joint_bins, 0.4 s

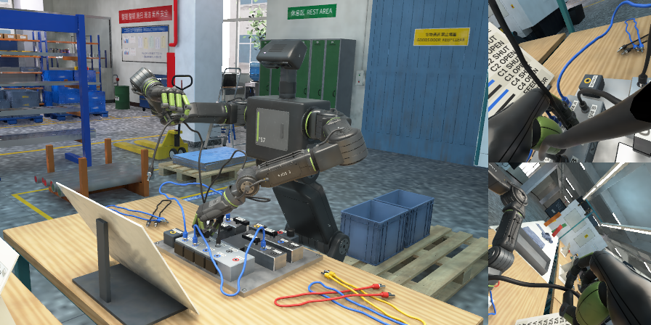R joints 91 14 -59 58 122 -63 -58, 576 77 431, 18 55 -82, -12 84 53, 0, tips 18 35 107, 22 52 109, 6 45 63, -10 43 56, -22 42 51. L joints 90 47 -113 100 95 -25 7, 490 112 90, -12 -21 -97, -72 69 -6, 2, tips 15 -40 123, 24 -53 124, 6 -62 125, -10 -40 60, -21 -40 54. Torso joints 458. Base. Camera 1316 1103 612, -68 -70 -23, -72 69 3

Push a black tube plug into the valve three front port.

128 127 128 126 128 127 127 0 128 128 128 128 128 128 128 128 128 128 128 128 128 128 128 125 127 128 126 127 130 127 0 129 123 125 127 131 127 128 131 127 128 128 127 128 128 127 128 128 128 128
